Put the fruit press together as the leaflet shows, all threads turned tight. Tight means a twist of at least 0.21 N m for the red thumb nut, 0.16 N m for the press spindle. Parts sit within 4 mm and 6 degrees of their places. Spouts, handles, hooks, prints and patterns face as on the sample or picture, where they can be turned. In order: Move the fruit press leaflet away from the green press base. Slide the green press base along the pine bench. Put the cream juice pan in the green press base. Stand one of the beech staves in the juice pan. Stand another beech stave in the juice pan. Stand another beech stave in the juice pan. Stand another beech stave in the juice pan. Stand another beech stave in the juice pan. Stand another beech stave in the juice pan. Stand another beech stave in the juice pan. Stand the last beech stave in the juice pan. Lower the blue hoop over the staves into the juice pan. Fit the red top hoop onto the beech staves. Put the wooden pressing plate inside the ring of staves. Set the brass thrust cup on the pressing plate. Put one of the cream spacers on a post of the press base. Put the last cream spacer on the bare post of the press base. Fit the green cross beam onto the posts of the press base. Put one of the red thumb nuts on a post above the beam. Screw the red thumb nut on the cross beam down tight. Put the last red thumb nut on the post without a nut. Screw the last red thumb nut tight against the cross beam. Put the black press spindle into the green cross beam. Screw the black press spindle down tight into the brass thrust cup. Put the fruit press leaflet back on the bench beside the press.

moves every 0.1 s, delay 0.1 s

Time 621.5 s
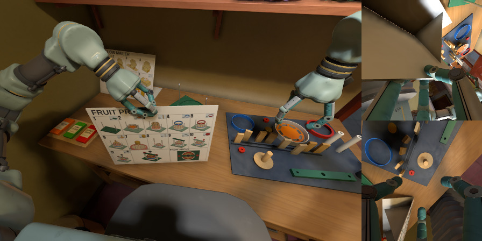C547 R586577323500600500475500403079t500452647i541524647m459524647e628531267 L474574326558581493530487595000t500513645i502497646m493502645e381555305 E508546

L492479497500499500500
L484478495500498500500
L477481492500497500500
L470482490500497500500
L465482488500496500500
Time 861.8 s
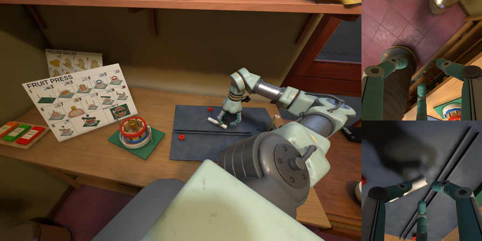C547 R557630370500600500488500401042t500471647i525515647m475514647e605571318 L364593244500600500414500551060t500538647i533481647m467481646e368547175 E451546

R501510501
R501516501
R501519501
R501519500
R501516499
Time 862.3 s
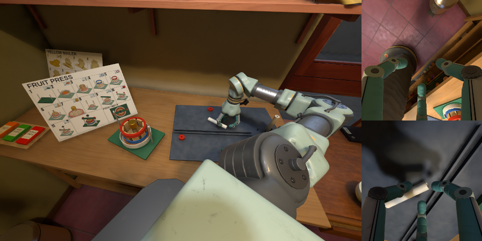C547 R558636371500600500488500401042t500471647i525515647m475514647e605572318 L364593244500600500414500551060t500538647i533481647m467481646e368547175 E451546

R500510499
hold
R500500499
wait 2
Rt500509500i493496500m508495500
Rt500512500i490494500m511494500
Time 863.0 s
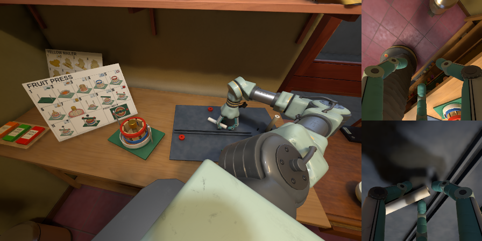C547 R558640371500600500488500401041t500471647i525515647m475514647e604573318 L364593244500600500414500551060t500538647i533481647m467481646e368547175 E451546

Rt500512500i490494500m511494500
Rt500504499i495497498m505497498
Rt500510495i487492493m513492492
Rt500517490i479488486m522487485
Rt500521489i476486484m525485483
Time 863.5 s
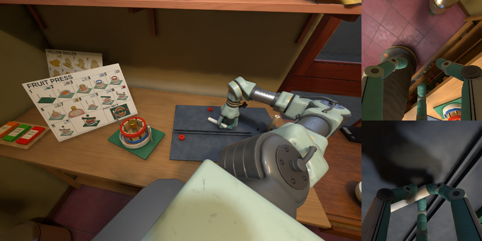C547 R558640371500600500488500401019t500483646i515509645m485509646e604573318 L364593244500600500414500551060t500538647i533481647m467481646e368547175 E451546

hold
Rt500519490i479488486m523484484
Ri485491491m520481485
Rt500519489i489494493m517479485
hold
